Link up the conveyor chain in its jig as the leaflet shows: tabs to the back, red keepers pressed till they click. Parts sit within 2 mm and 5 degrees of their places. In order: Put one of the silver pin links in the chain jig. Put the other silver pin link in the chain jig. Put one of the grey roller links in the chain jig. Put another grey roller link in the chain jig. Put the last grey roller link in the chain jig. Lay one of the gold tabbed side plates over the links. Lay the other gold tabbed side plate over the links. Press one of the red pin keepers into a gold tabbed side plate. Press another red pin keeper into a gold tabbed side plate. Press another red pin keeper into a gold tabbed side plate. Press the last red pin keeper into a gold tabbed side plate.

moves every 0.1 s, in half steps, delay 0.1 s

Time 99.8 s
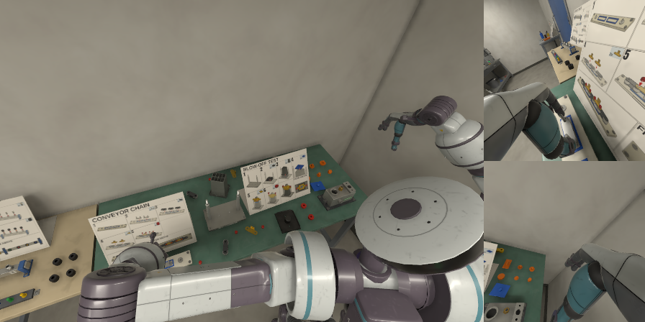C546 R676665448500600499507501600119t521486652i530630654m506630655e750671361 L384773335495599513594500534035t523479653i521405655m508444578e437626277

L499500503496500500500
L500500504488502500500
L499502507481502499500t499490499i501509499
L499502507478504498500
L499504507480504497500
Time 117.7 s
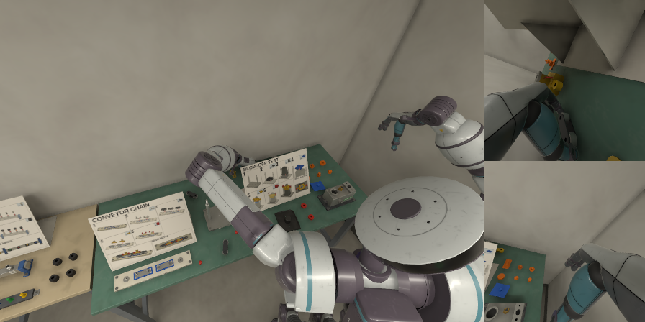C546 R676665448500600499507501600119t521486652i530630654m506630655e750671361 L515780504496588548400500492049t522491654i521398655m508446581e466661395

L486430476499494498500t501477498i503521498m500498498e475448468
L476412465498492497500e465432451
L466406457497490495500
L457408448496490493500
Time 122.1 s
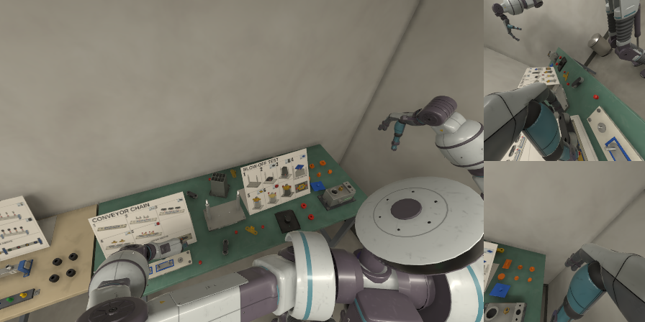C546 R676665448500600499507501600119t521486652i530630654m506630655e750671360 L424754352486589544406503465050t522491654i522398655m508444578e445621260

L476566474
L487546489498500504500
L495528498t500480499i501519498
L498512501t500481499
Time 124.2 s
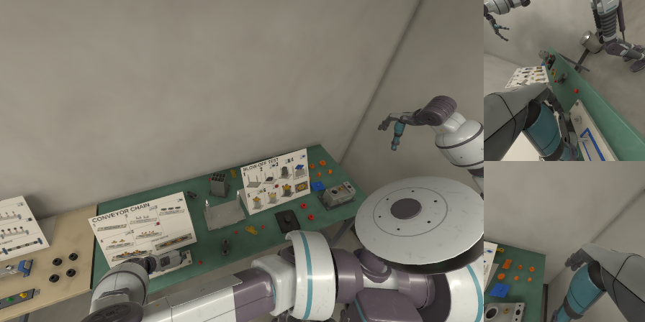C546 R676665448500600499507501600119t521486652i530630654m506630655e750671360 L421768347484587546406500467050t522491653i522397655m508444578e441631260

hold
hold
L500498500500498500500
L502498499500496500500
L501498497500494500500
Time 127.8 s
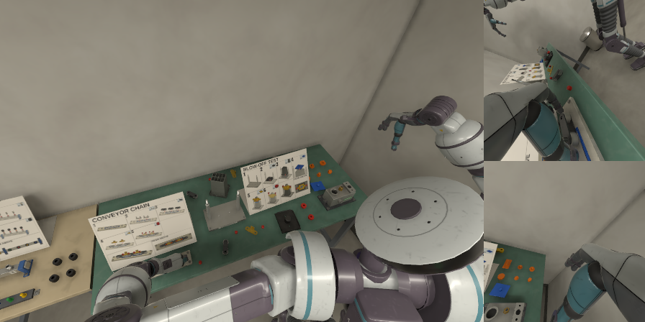C546 R676665448500600499507501600119t521486652i530630654m506630655e750671360 L421776347482587545407500464056t522495653i522394655m508444578e438637260

L511456503498506501500m500499508
L524450505494514506500t499500500i500498500m500500508
L538450511489524509500t500504500i500495500m500500507
L547454515485530511500i500495500m500501505
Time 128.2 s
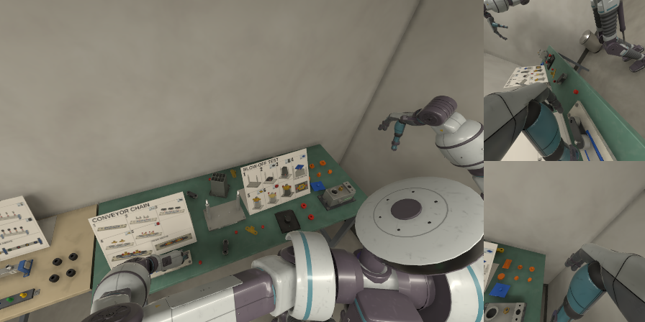C546 R676665448500600499507501600119t521486652i530630654m506630655e750671361 L424766348483588544405496470055t522493653i522392655m508445588e442626262

L550460520485534511500t500503500m500501503
L550466520485534511500m500501502
L549474518485534511500
L548478516485536511500m500500501
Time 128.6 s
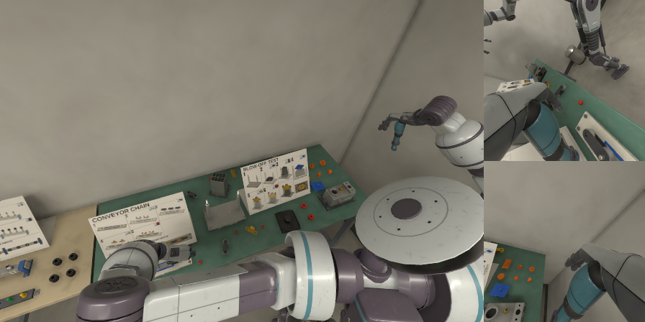C546 R676665448500600499507501600119t521486652i530630654m506630655e750671361 L434758351485591538401486494060t522497653i522387655m508446592e444613274

L547480517485536511500
L547482517484536509500e508466562
L547486517484536509500
L547490517486536508500
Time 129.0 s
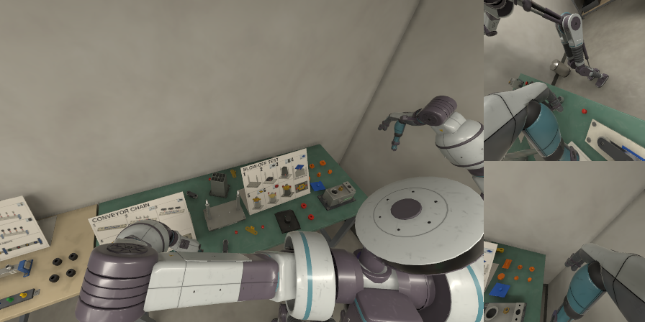C546 R676665448500600499507501600119t521486652i530630654m506630655e750671361 L444754354487594532404480520061t522497653i522387655m508446593e446606287

L544492517486536508500
L546494516485536506500
L546496516485536506500
L546498516487536505500
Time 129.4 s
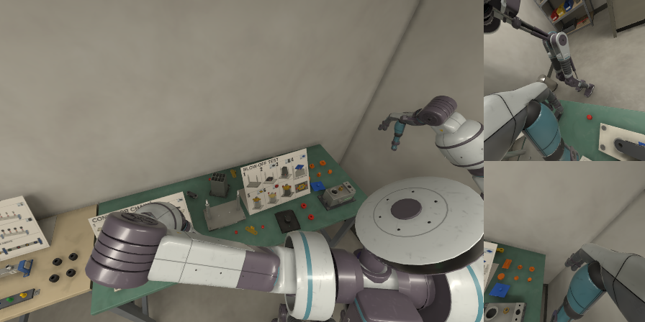C546 R676665448500600499507501600119t521486652i530630654m506630655e750671361 L453753357489596526414478546061t522497653i522387655m508446593e448602300

L545500514487536505500
L545502514489538504500
L543506515489538504500
L543508515488538502500
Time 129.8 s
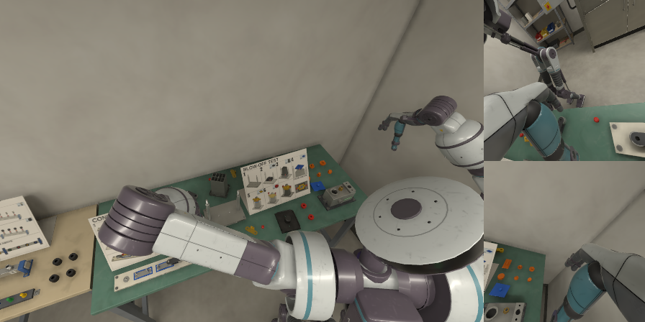C546 R676665448500600499507501600119t521486652i530630654m506630655e750671361 L462753360492598520430480569061t522497653i522387655m508446593e449601313

L542510513488536502500
L542512513488538502500
L541516511488538502500
L541520511489538501500
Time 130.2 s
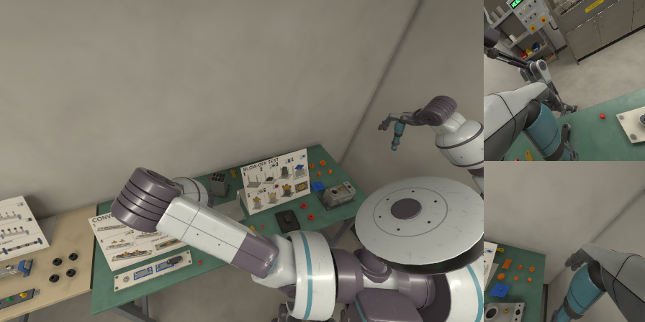C546 R676665448500600499507501600119t521486652i530630654m506630655e750671361 L471755363494599513451486586061t522497653i522387655m508446593e449604328

L539524512490536499500
L538526511490538499500
L535532510490538499500
L534536511490538499500
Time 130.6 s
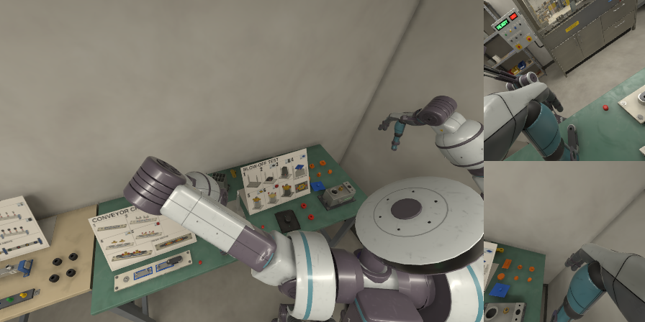C546 R676665448500600499507501600119t521486652i530630654m506630655e750671361 L479760365497600507476493597061t522497653i522387655m508446593e448611341

L528538509492532498500
L522536506495526498500
L513532502496518498500
L507526501497512499500
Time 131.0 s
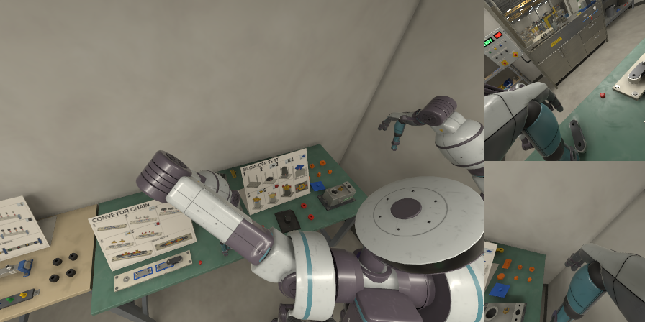C546 R676665448500600499507501600119t521486652i530630654m506630655e750671361 L485768366499600501497499600061t522497653i522387655m508446593e449619353

L503514501
hold
L500500500
hold
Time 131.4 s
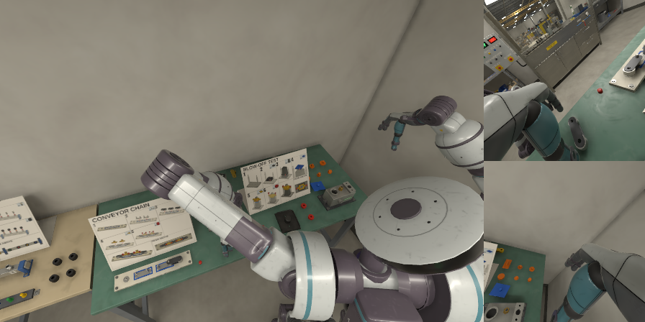C546 R676665448500600499507501600119t521486652i530630654m506630655e750671360 L485770366499600500501500600061t522497653i522387655m508446593e449621355

hold
hold
L488516502500498500500
L480530505
L481536504
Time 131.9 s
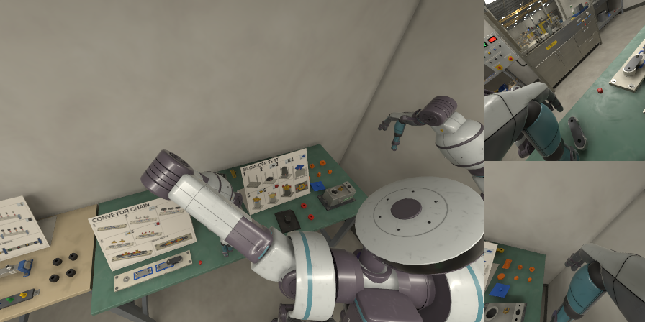C546 R676665448500600499507501600119t521486652i530630654m506630655e750671360 L484772367499600500500500600061t522497653i522387655m508446593e448623356

L492530502
L500528500
L502526499e500518516
L500520500e501514513
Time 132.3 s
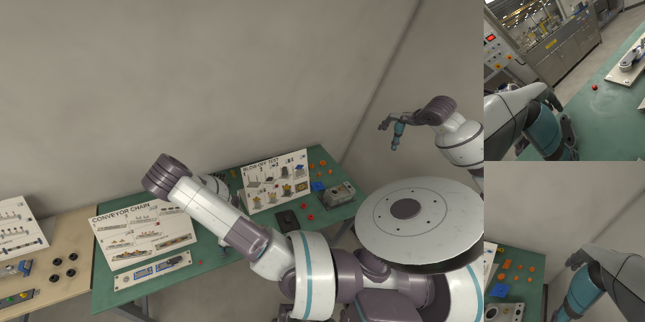C546 R676665448500600499507501600119t521486652i530630654m506630655e750671361 L482779367499600500500500600061t522497653i522387655m508446593e447628359

L500512500e499508507
Le498504501
L500502500
hold
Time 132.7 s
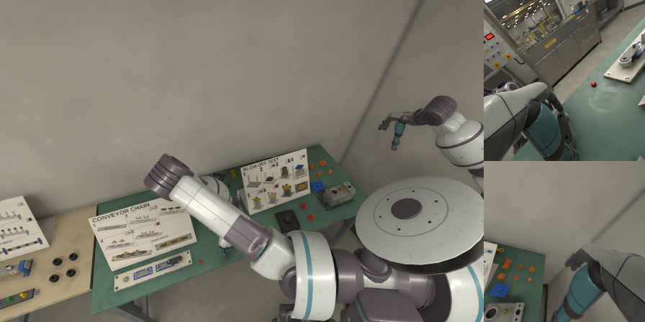C546 R676665448500600499507501600119t521486652i530630654m506630655e750670360 L482781367499600500500500600061t522497653i522387655m508446593e447629360

Lt500497500i500504500
Lt500493500i500507500
Lt500490500i500510500
Lt500495500i500505500
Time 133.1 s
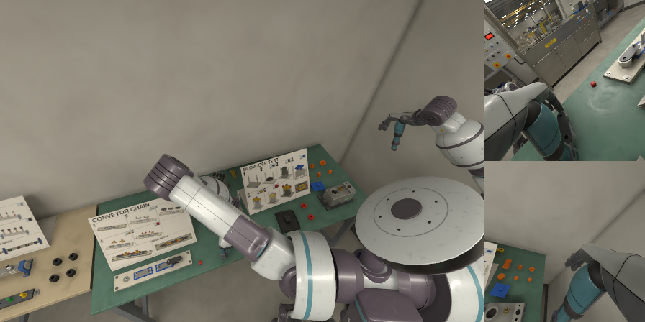C546 R676665448500600499507501600119t521486652i530630654m506630655e750671360 L482781367499600500500500600052t522491653i522393655m508446593e447630359

Lt500501500i499500500
Lt500493500i501508500m500500498
Lt500484499i501517499m500501496
Lt501476498i503524498
Lm500500496
Lt501476498i502525498m500500496
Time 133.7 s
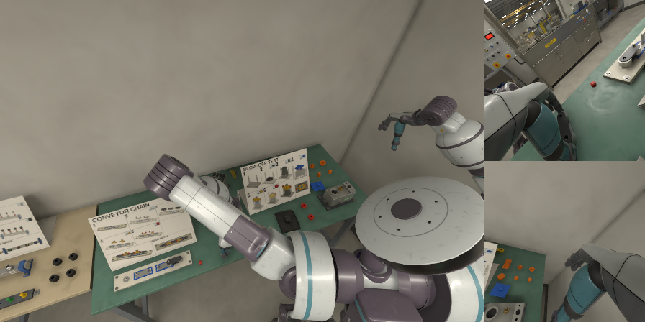C546 R676665448500600499507501600119t521486652i530630654m506630655e750671360 L482781367499600500500500600048t521489653i522395654m508447589e447630360

Li502524498m500500496
Lt501477498m500500496
Lt501478498i502522498m500500496
L500498500t501479498m500500496
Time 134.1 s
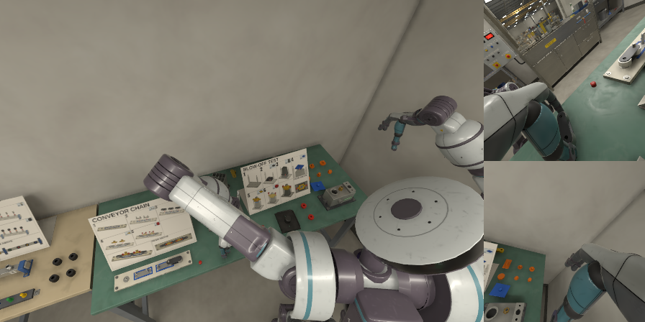C546 R676665448500600499507501600119t521486652i530630654m506630655e750670360 L482781367499600500500500600048t521489653i521396654m508446584e447630359

L497488499i502521498m500500496
L495472498500504500500m500499497
L485452497500512500500t501480499
L470440492500520500500i502520499m500498498
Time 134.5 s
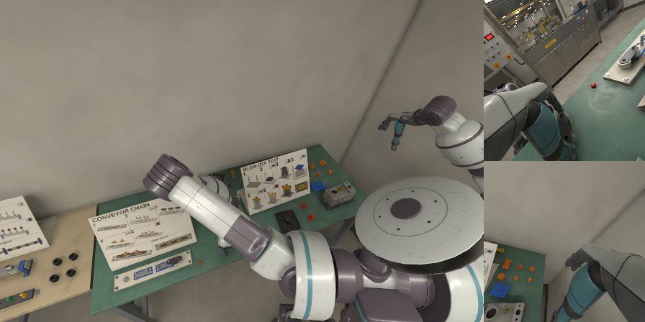C546 R676665448500600499507501600119t521486652i530630654m506630655e750671360 L481778367499600501502500600049t521489653i521396654m508446580e447625357

L451434486500528500500t501481499e521428460
L435436482500534500500i502519499e527424457
L424444479498538501500t501480499i502520499e528428459
L416452476499538503500t501478498i502521498e527434459
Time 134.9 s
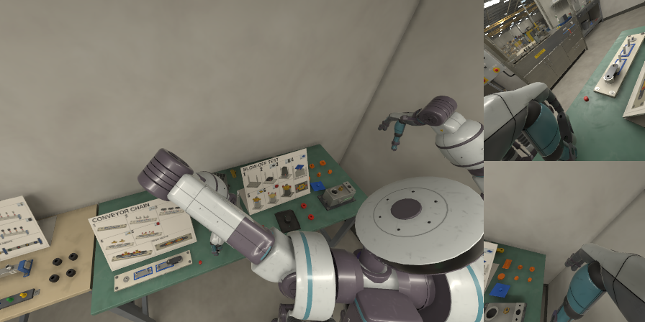C546 R676665448500600499507501600119t521486652i530630654m506630655e750671360 L473766365500600501519499598050t521490653i521396655m508444578e450614350

L412460474499538503500i502522498
L408466471499538503500t501477498
L405472471499538503500t501478498
L400476469499538503500e500474438
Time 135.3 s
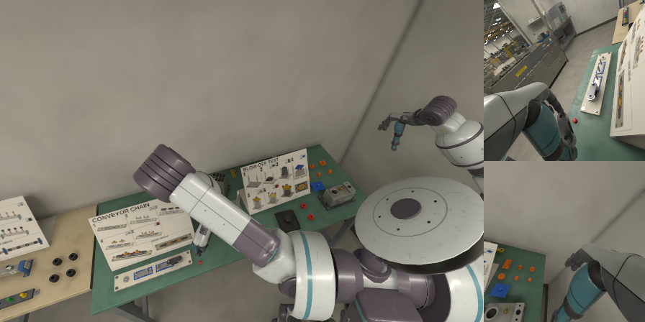C546 R676665448500600499507501600119t521486652i530630654m506630655e750671360 L453757359500600501547499588049t521489653i521396655m508444578e455600338

L397484468499538503500e493484435
L396490467499538503500t501479498i502521498e500484452
L395496465499538503500e508482473
L396498467502538503500e506486478
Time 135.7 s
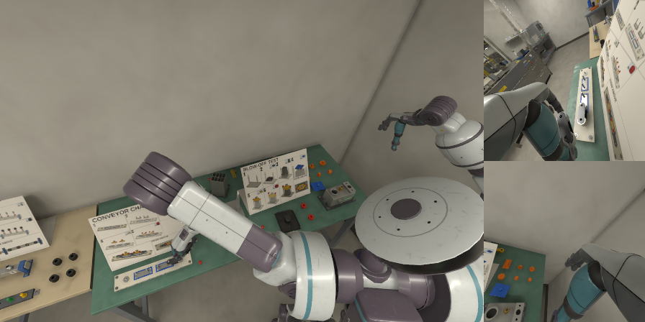C546 R676665448500600499507501600119t521486652i530630654m506630655e750671361 L435754353500600500566500575049t521489653i521396655m508444578e455597329

L396506467502538503500t501480499i503520499e499496482
L398514466499538503500t501481499i503519499
L396524467499538503500
L402534468501536502500t501480498i502520498
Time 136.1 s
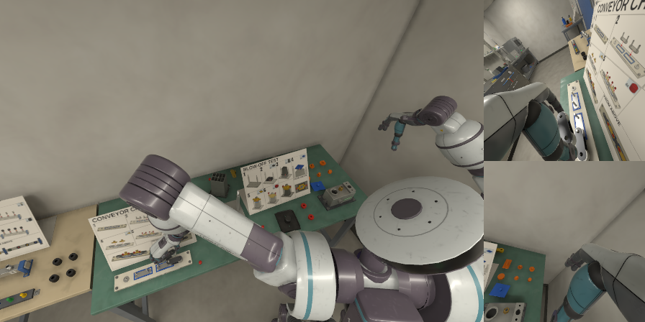C546 R676665448500600499507501600119t521486652i530630654m506630655e750671360 L412756345500600500585500553050t521490653i522396655m508444578e453597324

L421540474501530502500t501479498i501521498
L444542481501522502500
L470534492501514502500
L487524498
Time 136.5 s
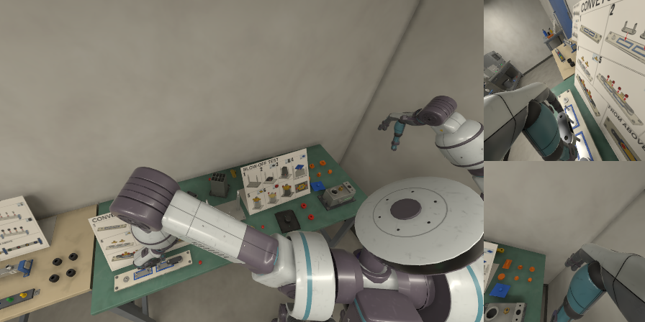C546 R676665448500600499507501600119t521486652i530630654m506630655e750671360 L397764340500600500593500536049t521490653i521396655m508444578e447604320

L497512499t501480499i502519499
hold
L498500501501500502500
hold
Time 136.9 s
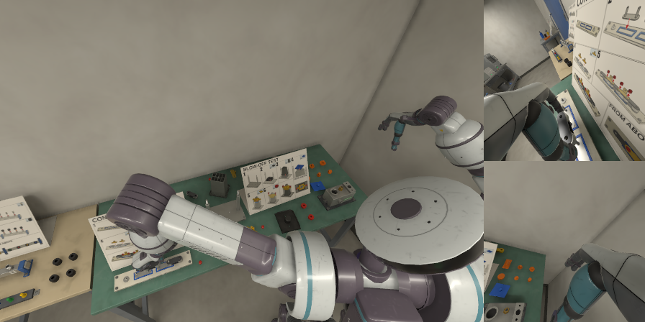C546 R676665448500600499507501600119t521486652i530630654m506630655e750671360 L396766340500600500594500534050t521489653i521396655m508444578e446606320

Lt501479498i502521498
L500498500
hold
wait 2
L500500500498500501500t501480499i502520499
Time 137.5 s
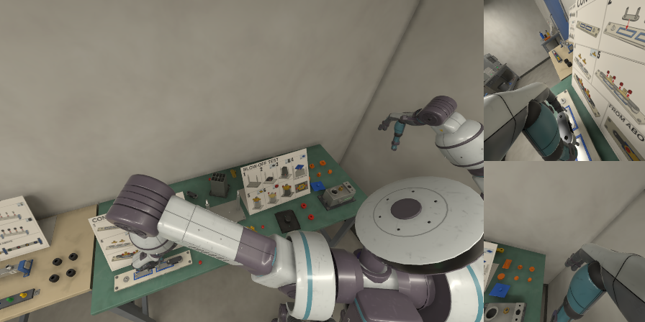C546 R676665448500600499507501600119t521486652i530630654m506630655e750671360 L396766340499600500594501534049t521489653i521396655m508444578e446606320

L499502498
L500504500
L500506500
L500508500t501477498i503523498
